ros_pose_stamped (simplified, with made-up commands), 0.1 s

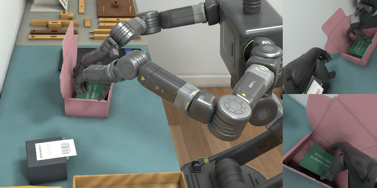R 602 -9 860, 1 0 -100, 99 -14 1, 94, tips 15 -7 124, 24 101 126, 6 103 125, -10 40 63, -21 39 57. L 601 212 953, 21 -16 -96, -76 59 -27, 40, tips 15 -19 124, 21 -74 125, 4 -75 125, -13 -75 121, -27 -77 109. Base. Camera 611 1386 1722, -12 -83 -55, -99 10 5
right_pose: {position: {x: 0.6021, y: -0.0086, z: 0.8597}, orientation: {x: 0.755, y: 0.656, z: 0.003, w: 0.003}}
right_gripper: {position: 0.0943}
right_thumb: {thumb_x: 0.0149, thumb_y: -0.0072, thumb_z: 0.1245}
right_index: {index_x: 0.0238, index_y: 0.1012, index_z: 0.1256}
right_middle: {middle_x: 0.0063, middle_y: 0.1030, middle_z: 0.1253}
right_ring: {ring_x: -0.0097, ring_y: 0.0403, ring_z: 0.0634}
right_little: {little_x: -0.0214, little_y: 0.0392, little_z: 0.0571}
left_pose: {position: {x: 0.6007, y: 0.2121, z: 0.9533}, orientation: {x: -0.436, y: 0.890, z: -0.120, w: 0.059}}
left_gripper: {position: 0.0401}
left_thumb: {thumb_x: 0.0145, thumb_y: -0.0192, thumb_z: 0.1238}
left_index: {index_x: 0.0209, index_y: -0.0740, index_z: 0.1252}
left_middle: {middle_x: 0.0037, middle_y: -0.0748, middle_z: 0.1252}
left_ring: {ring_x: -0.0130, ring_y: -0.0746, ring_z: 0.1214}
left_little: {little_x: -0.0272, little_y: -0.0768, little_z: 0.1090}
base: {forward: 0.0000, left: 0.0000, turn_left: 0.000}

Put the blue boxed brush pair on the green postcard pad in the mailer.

right_pose: {position: {x: 0.5891, y: -0.0422, z: 0.8876}, orientation: {x: 0.755, y: 0.656, z: -0.014, w: 0.015}}
right_gripper: {position: 0.0862}
right_thumb: {thumb_x: 0.0149, thumb_y: -0.0052, thumb_z: 0.1245}
right_index: {index_x: 0.0238, index_y: 0.0972, index_z: 0.1256}
right_middle: {middle_x: 0.0063, middle_y: 0.1000, middle_z: 0.1253}
right_ring: {ring_x: -0.0097, ring_y: 0.0403, ring_z: 0.0664}
right_little: {little_x: -0.0214, little_y: 0.0392, little_z: 0.0601}
left_pose: {position: {x: 0.6006, y: 0.2119, z: 0.9531}, orientation: {x: -0.436, y: 0.890, z: -0.120, w: 0.059}}
left_thumb: {thumb_x: 0.0146, thumb_y: -0.0190, thumb_z: 0.1238}
left_index: {index_x: 0.0210, index_y: -0.0740, index_z: 0.1251}
left_middle: {middle_x: 0.0036, middle_y: -0.0745, middle_z: 0.1251}
left_ring: {ring_x: -0.0130, ring_y: -0.0744, ring_z: 0.1214}
left_little: {little_x: -0.0277, little_y: -0.0767, little_z: 0.1090}
base: {forward: -0.0001, left: 0.0000, turn_left: 0.000}
